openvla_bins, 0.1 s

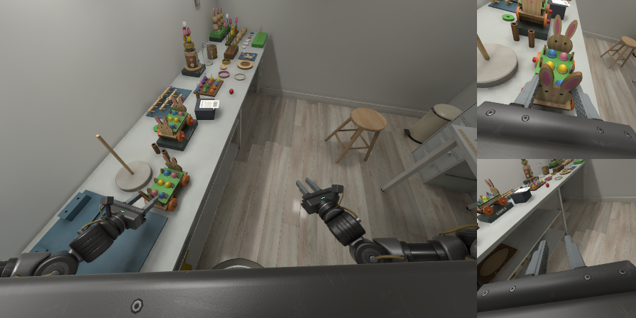R 249 91 678, -28 -52 81, 96 -24 18, 30. L -341 145 666, 27 -40 88, 95 24 -18, 56. Base. Camera 750, 0 -59 -81

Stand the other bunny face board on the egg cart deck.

128 128 128 128 128 128 69 128 128 128 128 128 128 107 128 128 128
